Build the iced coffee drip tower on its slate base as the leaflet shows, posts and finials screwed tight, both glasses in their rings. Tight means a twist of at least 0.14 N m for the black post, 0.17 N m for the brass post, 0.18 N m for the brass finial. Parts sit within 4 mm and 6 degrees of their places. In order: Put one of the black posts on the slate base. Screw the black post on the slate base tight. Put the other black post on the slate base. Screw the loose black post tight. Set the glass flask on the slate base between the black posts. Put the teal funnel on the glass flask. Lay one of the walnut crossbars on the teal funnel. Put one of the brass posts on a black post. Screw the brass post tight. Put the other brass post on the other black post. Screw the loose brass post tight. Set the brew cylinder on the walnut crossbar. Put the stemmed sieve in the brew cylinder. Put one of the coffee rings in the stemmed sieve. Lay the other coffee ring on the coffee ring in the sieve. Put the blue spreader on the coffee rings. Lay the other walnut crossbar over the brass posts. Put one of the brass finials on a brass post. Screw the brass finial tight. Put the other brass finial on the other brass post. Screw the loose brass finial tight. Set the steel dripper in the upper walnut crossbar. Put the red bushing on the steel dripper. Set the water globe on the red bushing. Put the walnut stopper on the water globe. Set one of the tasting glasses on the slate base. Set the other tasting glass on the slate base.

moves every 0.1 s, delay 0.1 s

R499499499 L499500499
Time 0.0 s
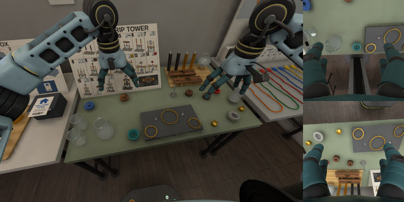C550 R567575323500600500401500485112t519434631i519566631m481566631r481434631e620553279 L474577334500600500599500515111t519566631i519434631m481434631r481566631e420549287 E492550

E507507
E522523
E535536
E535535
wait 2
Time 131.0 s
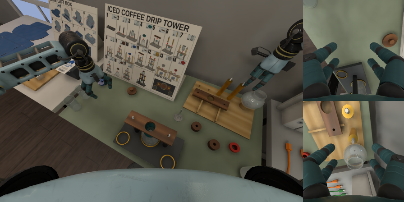C559 R622604340500600500566500575070t519457631i519543631m481543631r481456631e626554263 L445612332500600500571500571062t519539631i519461631m481461631r481539631e392556277 E500558

hold
hold
R499499499
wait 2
R498512500t500513500i500488500m500488500r500512500
R497526500
R497539500t500513500i500488500m500488500r500512500
R498542499t500510500i500488500m500488500r500512500e499507502
R499535499t500505500i500495500m500495500r500505500
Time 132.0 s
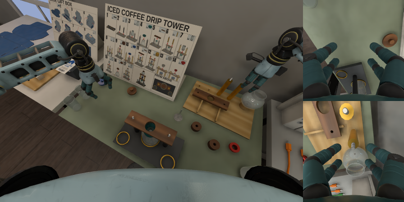C559 R622614340500600500566500575043t519472631i519530631m481530631r481469631e626557263 L445612332500600500571500571062t519539631i519461631m481461631r481539631e392556277 E500558

R500524499t500504500i500494500m500494500r500505500
R500511499i500497499m500497499r500503499
Rt500506499i500490498m500490498r500510498
Rt500502500i500496499m500496499r500504499
R499500499t500506498i500489497m500489497r500510497
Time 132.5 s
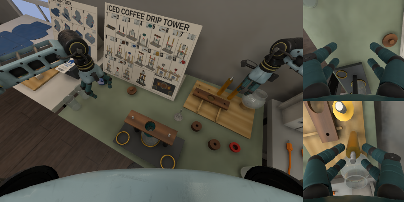C559 R622619340500600500566500575029t519478630i519522630m481522630r481477630e626556263 L445611332500600500571500571062t519539631i519461631m481461631r481539631e392555277 E500558

Rt500498501i500503501m500503501r500498501
hold
Rt500498501i500503502m500499502r500501502
Ri500501501
hold
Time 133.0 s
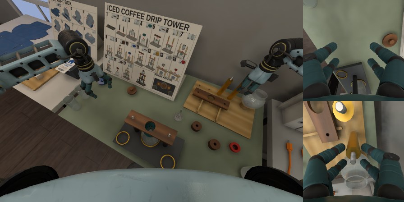C559 R622620340500600500566500575029t519477631i519522631m481520631r481480631e626557263 L445611332500600500571500571062t519539631i519461631m481461631r481539631e392555277 E500558

Rm500495500r500505500
Ri500498500m500498500r500501500
Rt500513496i500479493m500481492r500519493
Rt500504500i500495500m500498500r500503500
Rt500501501i500501501
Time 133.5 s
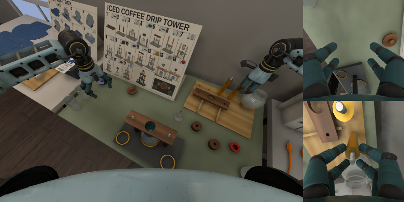C559 R622620340500600500566500575021t519481630i519517631m481507628r481492628e626557263 L445611332500600500571500571062t519539631i519461631m481461631r481539631e392555277 E500558

Rt500510496i500483493m500489495r500511495
Rt500523489i500465479m500470480r500529481
Rt500529483i500456468m500462469r500537470
Rt500527485i500458470m500468474r500531474
Rt500528485i500457469m500467474r500533474
Ri500456468m500467473
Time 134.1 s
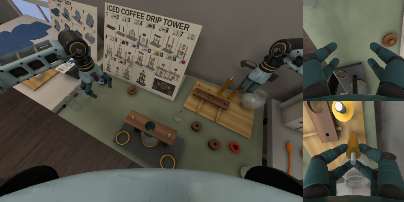C559 R622620340500600500566500575018t519483629i519517630m481504627r481495627e626557263 L445611332500600500571500571062t519539631i519461631m481461631r481539631e392555277 E500558

Rt499528485r500533474
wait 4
R499498498
hold
hold
hold
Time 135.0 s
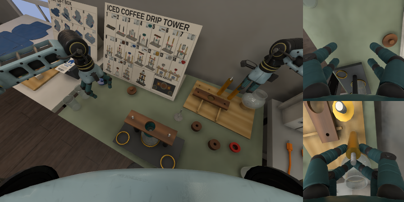C559 R622620340500600500566500575018t518483629i519517630m481504627r481495627e626556263 L445611332500600500571500571062t519539631i519461631m481461631r481539631e392555277 E500558

R499492499
R499485499
R499476499
R498470498500499500500
R491465495500492500500
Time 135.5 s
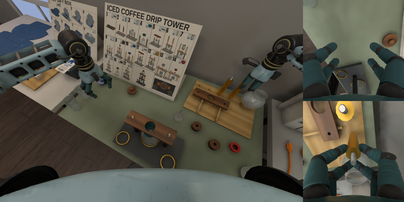C559 R621614340500600500566500575018t518483629i519517630m481504627r481495627e626555263 L445611332500600500571500571062t519539631i519461631m481461631r481539631e392555277 E500558

R481462490499483500500
R463460482500474500500
R447460473500467500500
R434463465500463500500
R427466460499461501500
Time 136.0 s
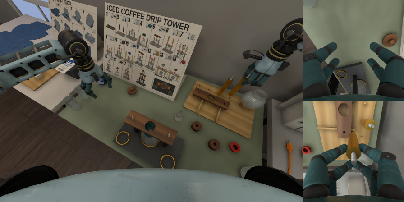C559 R607599333501600501538499593018t518483629i519517630m481504627r481495627e628552259 L445611332500600500571500571062t519539631i519461631m481461631r481539631e392555277 E500558

R425469456499459501500
R425470454499458501500
R425472452499457501500
R425473450499456501500e493493516
R425475449498455501500t501528485i499456467e489491525
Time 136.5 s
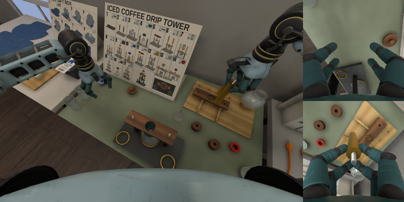C559 R577587315500600502481498598018t518483629i519517630m481504627r481495627e628550260 L445611332500600500571500571062t519539631i519461631m481461631r481539631e392555277 E500558

R426476449498455500500
R425477450498455500500i499456467
R425478451499455501500i499456467
R423480453499456501500i499456467
R424481455499457501500i499456467e445486560
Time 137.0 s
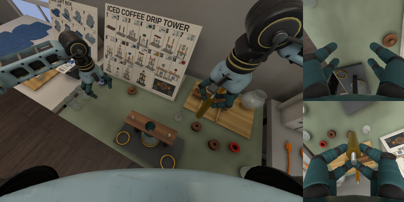C559 R548579296500600501428500569018t519483629i519517630m481504627r481495627e618546277 L445612332500600500571500571062t519539631i519461631m481461631r481539631e392556277 E500558

R428484460499460501500i499456467e439483555
R436487465499464501500i499456467
R450491473499469501500i499456467
R464495479499475501500
R479497487499483501500
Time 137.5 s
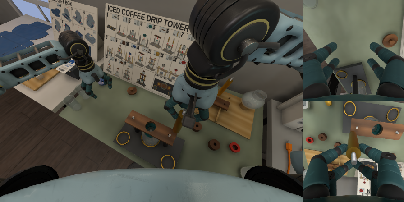C559 R524574283501600501404500527018t519483629i519517630m481504627r481495627e596541295 L445612332500600500571500571062t519539631i519461631m481461631r481539631e393556277 E500558

hold
R497499497499497501500
hold
hold
hold
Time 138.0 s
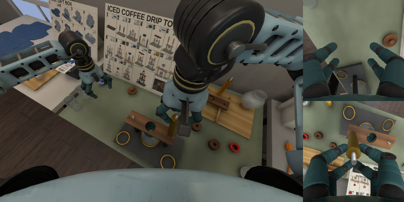C559 R521573282500600500402500520018t519483629i519517630m481504627r481495627e593541296 L445612332500600500571500571062t519539631i519461631m481461631r481539631e392556277 E500558

hold
R501500499
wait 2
R502501499
R502503499500500501500
R502506499
R502507498501500502500
R502507498
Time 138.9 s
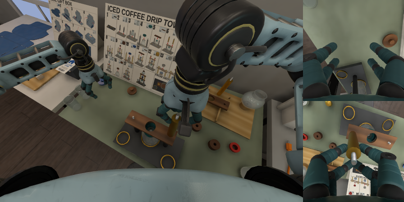C559 R522575282499600500402499520018t519483629i519517630m481504627r481495627e594542296 L445612332500600500571500571062t519539631i519461631m481461631r481539631e392556277 E500558

R502506498
R502506499
R501505499
R501505499
R501499499
